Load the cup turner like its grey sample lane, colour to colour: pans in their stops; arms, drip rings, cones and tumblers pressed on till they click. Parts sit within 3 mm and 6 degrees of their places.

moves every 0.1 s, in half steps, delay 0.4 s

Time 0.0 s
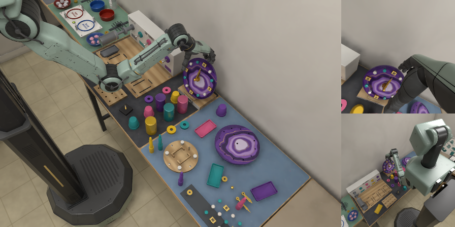C556 R534736485500600500585500553115t519487648i527625649m505626650r484626645e439721446

hold
R491500496
R477498490499498502500
R461498486
R446500479
R446502479500500500500
R459500484500502500500
R477502490
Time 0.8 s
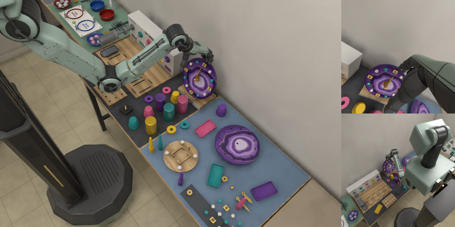C556 R530735483500600500584500554115t519487648i527625649m505626650r484626645e436723445

R492502497
hold
hold
hold
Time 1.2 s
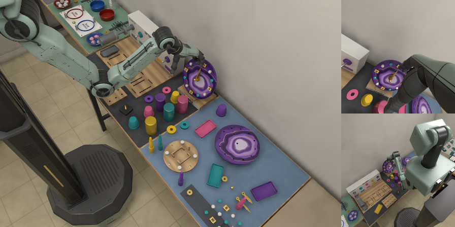C556 R520736480500600500585500553115t519487648i527625649m505626650r484626645e429728443

B500500502
B500500506
B500500512
B500500519
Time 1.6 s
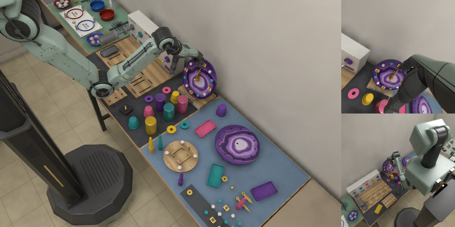C556 R520736480500600500585500553115t519487648i527625649m505626650r484626645e429728443

B500500525
R498500503 B500500530
B500500535
B500500541
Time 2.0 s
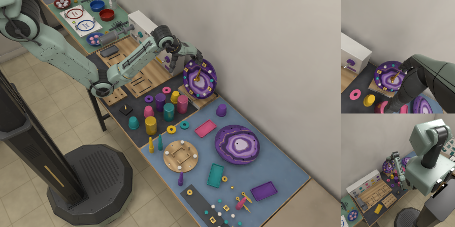C556 R518736485500600500583500556115t519487648i527625649m505626650r484626645e428728445

B500500545
B500500550
B500500554
R499498502 B500500557
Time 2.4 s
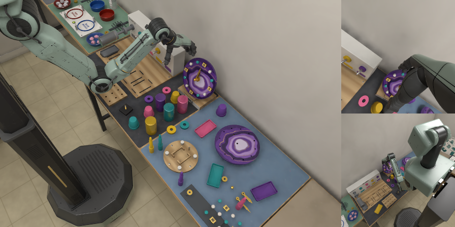C556 R510736501500600500577500564115t519487648i527625649m505626650r484626645e425728451

B500500559
B500500563
B500500566
B500500567
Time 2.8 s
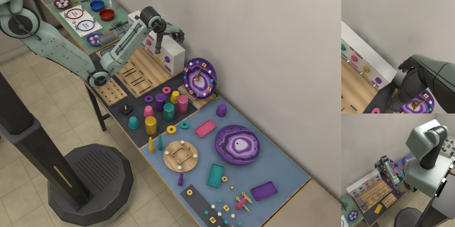C556 R495736523500600499565501576115t519487648i527625649m505626650r484626645e420728461

B500500567
B500500568
R500500500 B500500568
B500500568
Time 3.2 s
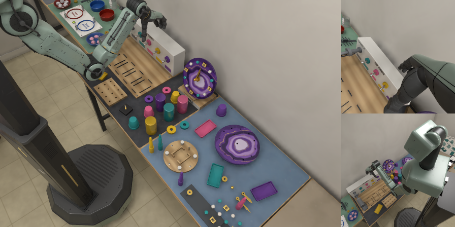C556 R472736547500600499548501587115t519487648i527625649m505626650r484626645e411728470

B500500566
B500500565
B500500563
B500500560
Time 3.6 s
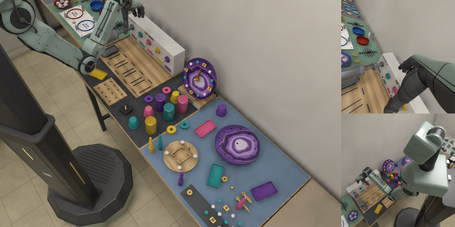C556 R444736566500600499529501596115t519487648i527625649m505626650r484626645e400727478

B500500556
B500500553
B500500549
R501500498502500501500 B500500544
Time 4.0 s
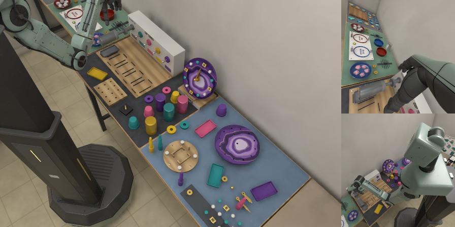C556 R417736577500600499512501599115t519487648i527625649m505626650r484626645e391727482

B500500539
B500500534
R502500501 B500500529
B500500523
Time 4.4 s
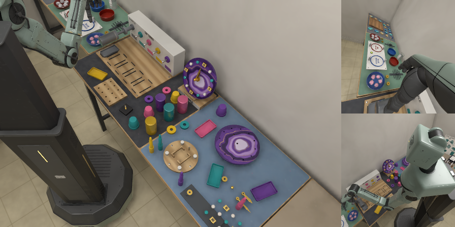C556 R389736583500600500495500600115t519487648i527625649m505626650r484626645e378728485

B500500517
R503500500 B500500512
hold
B497500501
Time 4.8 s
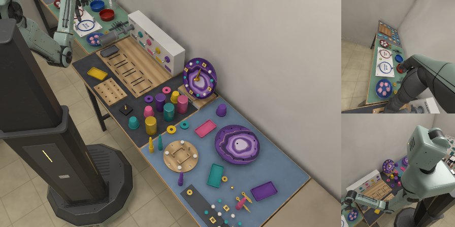C556 R375736585500600500485500599115t519487648i527625649m505626650r484626645e372728486

B489500500
B478500500
B468500500
B460500500
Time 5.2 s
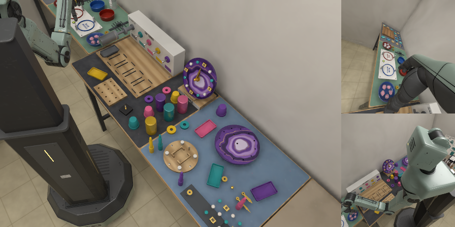C556 R371736585500600500483500599115t519487648i527625649m505626650r484626645e371728486

B454500500
B448500500
B444500500
B442500500
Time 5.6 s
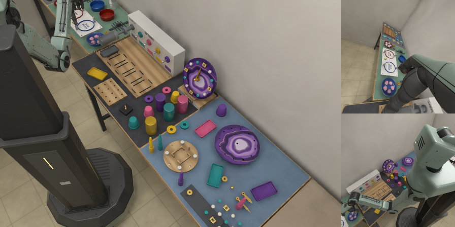C556 R373736572500600500483500599115t519487648i527625649m505626650r484626645e373728473

B442500500
B443500500
R499500502 B446500500
B452500500
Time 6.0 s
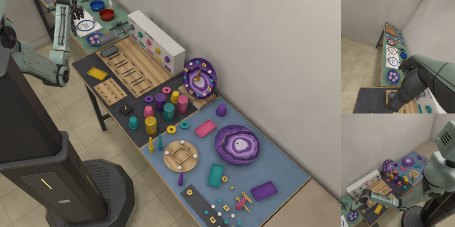C556 R378736548500600500483500599115t519487648i527625649m505626650r484626645e377728449

B459500500
B467500500
B476500500
B486500500
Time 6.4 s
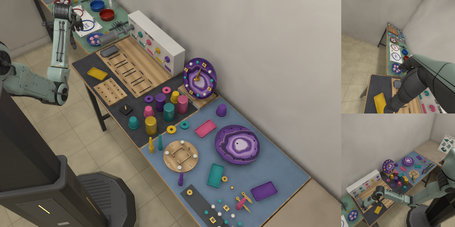C556 R382735524500600500483500599115t519487648i527625649m505626650r484626645e381728425

hold
B500500496
B500500490
B500500482
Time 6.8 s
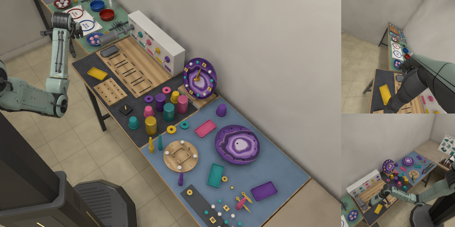C556 R383735513500600501483499599115t519487648i527625649m505626650r484626645e383728415

B500500476
R504498498 B500500469
B500500464
B500500459
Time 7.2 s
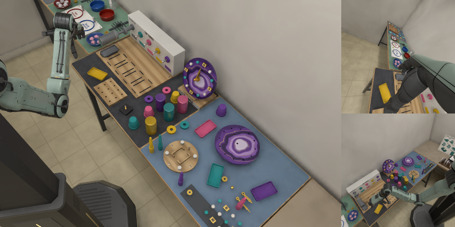C556 R388736513500600500486500599115t519487648i527625649m505626650r484626645e385728414

R500500500 B500500454
B500500449
B500500445
R501500498 B500500441
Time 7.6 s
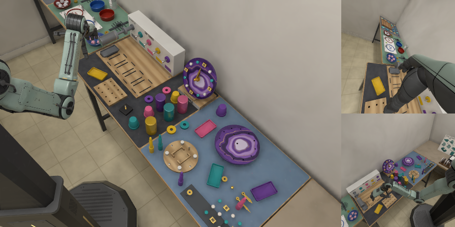C556 R406736511500600500497500600115t519487648i527625649m505626650r484626645e392728413

B500500438
B500500436
B500500434
R501500498 B500500433
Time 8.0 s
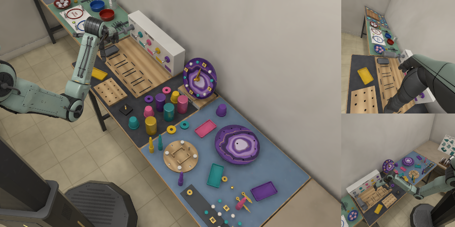C556 R433736504500600500514500599115t519487648i527625649m505626650r484626645e403728410

B500500432
B500500433
B500500434
B500500434
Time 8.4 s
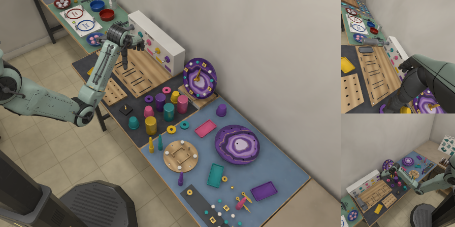C556 R463736490500600500533500594115t519487648i527625649m505626650r484626645e415728404

B500500436
B500500439
B500500443
B500500447
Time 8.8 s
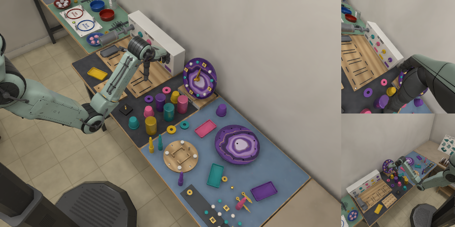C556 R491736470500600500552500585115t519487648i527625649m505626650r484626645e425728396

R499500502 B500500451
B500500456
B500500461
R499498502 B500500466
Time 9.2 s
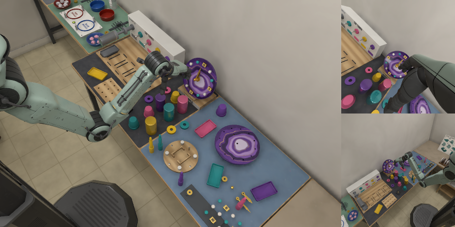C556 R510736448500600500567500575115t519487648i527625649m505626650r484626645e433728387

B500500472
R499500502 B500500479
B500500485
R498500503 B500500491
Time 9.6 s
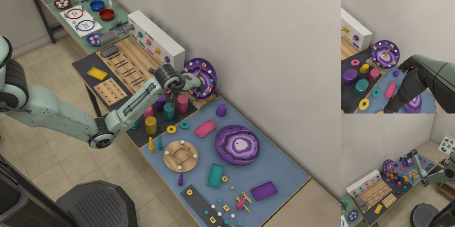C556 R522736431500600500575500566115t519487648i527625649m505626650r484626645e437728380

hold
hold
hold
R500504500
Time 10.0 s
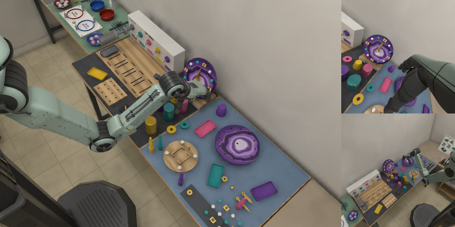C556 R525736424500600500579500562115t519487648i527625649m505626650r484626645e439728377

R500516500e500516500
R500528500e502530501
R500538500e500540500
R502546501e497542498
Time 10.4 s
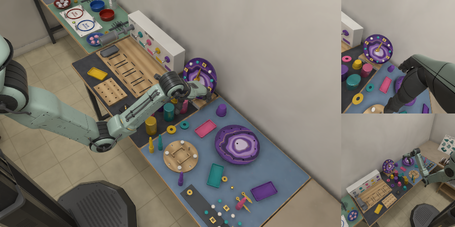C556 R525736425500600500579500562115t519487648i527625649m505626650r484626645e438728377

R500550500e494542498
R498544499e497540498
R500536497e500538500
R501536498e503538500
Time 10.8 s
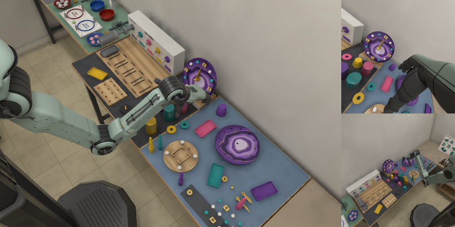C556 R525745425500600500579500562115t519487648i527625649m505626650r484626645e438736377

R500538500e500540500
R500540500e500540500
R500540500e500540500
R500538500e500540500
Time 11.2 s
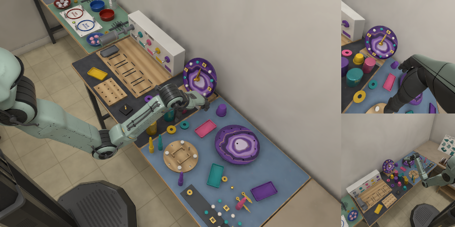C556 R525754424500600500579500562115t519487648i527625649m505626650r484626645e438745377

R500540500e500540500
R500540500e500540500
R500538500e500540500
R500536500e502540501
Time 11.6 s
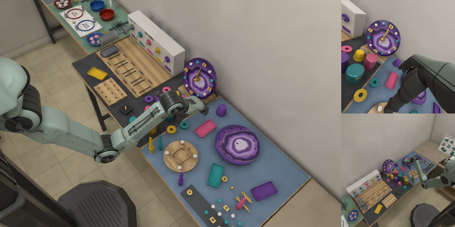C556 R525763424500600500579500562115t519487648i527625649m505626650r484626645e438754377

R500532500e503538502
R500524500e506534502
R500512500e504518501
hold
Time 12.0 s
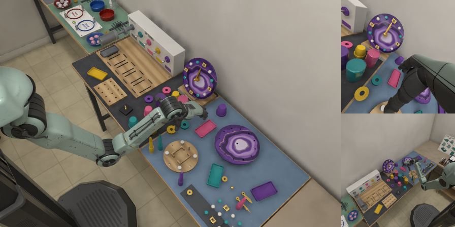C556 R525771424500600500579500562115t519487648i527625649m505626650r484626645e438760377

hold
hold
hold
hold
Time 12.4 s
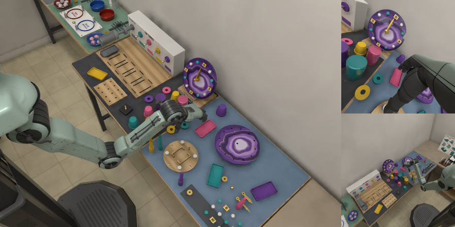C556 R525775424500600500579500562115t519487648i527625649m505626650r484626645e439767377

Ri499500500m500497500
Ri497500500m500477497r500485501
Ri495500500m501444479r500454492
Ri494500499m502435451r502428461
Rm502456447r503441442
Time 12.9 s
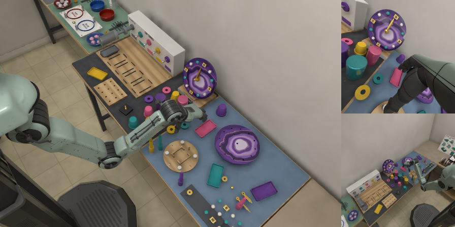C556 R525775424500600500579500562115t519487648i527625649m505625650r484626645e439767377

Rm502484464r503472450
Rr501495475
Rm500499495r500499491
Rt500501500i499501500r500501494
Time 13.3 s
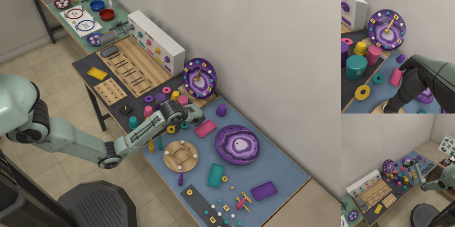C556 R525775424500600500579500562082t519487647i521621650m507556604r485553609e439767377

R505500504500496500500t500504501i499497500
R512498507500490500500t500507501i500494500
R518502509500478497500t500509501i500491500
R522510511500464497500t500510501i500491500
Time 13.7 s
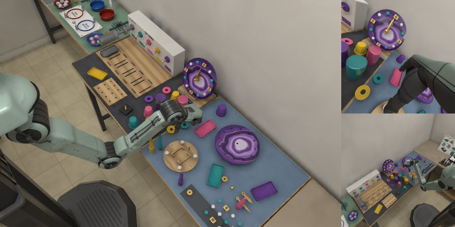C556 R525775424500600500579500562080t520487648i520620650m508553590r486547583e439767377

R526516512499454494500t500510500i500490500
R529522512499450494500t500511500i500490500
R530524513500448493500t500510500i500496500
R532526511502448491500t500508500i500496500
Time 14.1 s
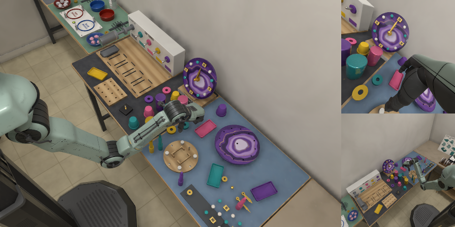C556 R529776426501600500567499574065t520497649i520610650m507552589r487548580e443765378

R533528510502450491500t500503500
R534526508500450490500t500502500
R535524506500448490500t500505500i500493500r500500499
R534524505500448490500t500499500i499500500r500499500
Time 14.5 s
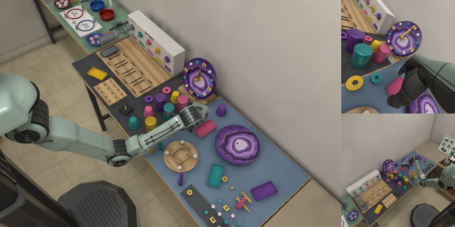C556 R536781429507600501532497595048t520510649i520602650m507552589r487548580e452759377

R531520506501448488500t499500500i500501500r500500501
R526516505501448488500r500500501
R523510502500450487500t500501500
R519506502501450488500
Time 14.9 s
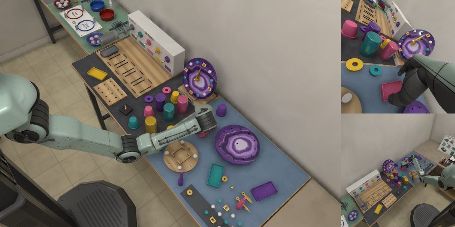C556 R544787431512599505493496600042t520513649i520597650m507552589r487548579e463750378

R513506502501454488500
R507506500502462491500
R503514500502476494500
R503522500
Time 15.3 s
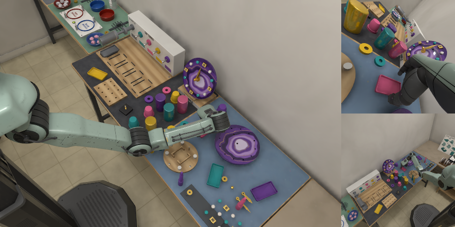C556 R549790432518598512455498589044t519512649i520599650m507552589r487548580e474738380

R501520498498498499500
hold
hold
hold
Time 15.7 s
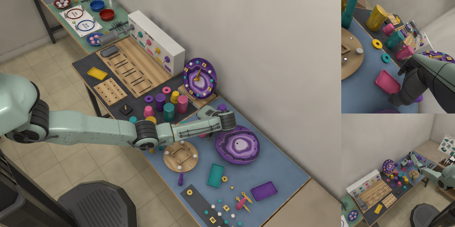C556 R551793432520597517438499579044t520513649i520599650m507552589r487548580e479731382

hold
R496514502
R493526502500498500500
R496528502
R499522502
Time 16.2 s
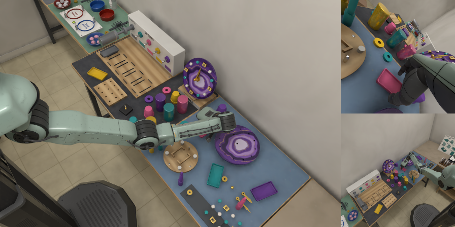C556 R551794432520597516438500578044t520513649i520599650m507552589r487548580e479731382

R500514500
hold
R500500500
hold
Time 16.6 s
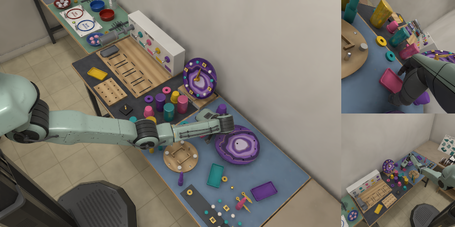C556 R550799433520597516437500578044t520513649i520599650m507552589r487548580e479731382

Rt500501500i500499500
Rt500504500i500496500
Rt500508500i500492500
Rt500510500i500490500
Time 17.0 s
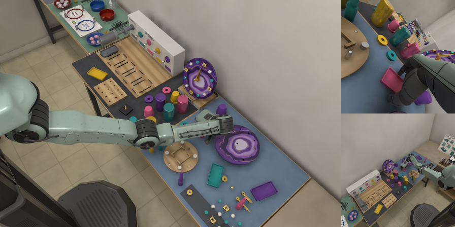C556 R550800433520597516437500578044t520513649i520599650m507552589r487548580e479731382

Rt500501500i500498500r500500499
Rt500505499i500494499m500500499r500500498
Rt501511498i501488498m501500496r500500496
Rt501515498i502485498
R500496500m500500496r500500496
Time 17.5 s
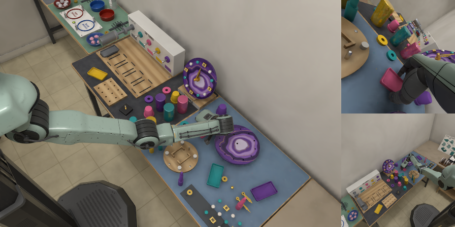C556 R550800433520597516437500578035t520519649i520593650m507552589r487548580e479731382

R500482500t501516498i502484498m500500496r500500497
R499466502m500500496r500500497
R495444506500502500500m500500496r500501497
R491424516m500500496r500501497
R475416534499504504500
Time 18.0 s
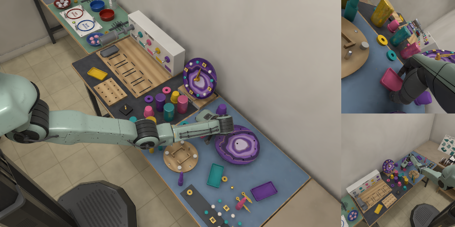C556 R550799433520597516437500578033t520520649i520591650m508552584r487548575e479731382

R457414550497506508500m500500497r500501497
R444426565496508509500
R433440573496510509500m500501498r500501498
R424456578494510511500r500501498
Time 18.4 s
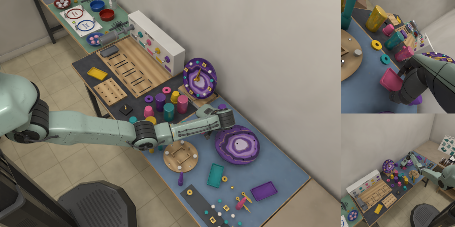C556 R548786435520597516438500579033t520520649i520591650m508552579r487549571e476734384

R420466580494508511500
R417480581494508511500
R416488582493508510500
R415496581493506510500
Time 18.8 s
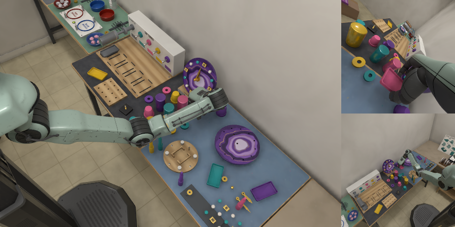C556 R535770449516598511444499583033t520520649i520591650m508553576r487550569e470739392

R415502581494504508500
R415508581495504506500
R416514579496504505500
R416516579496502502500
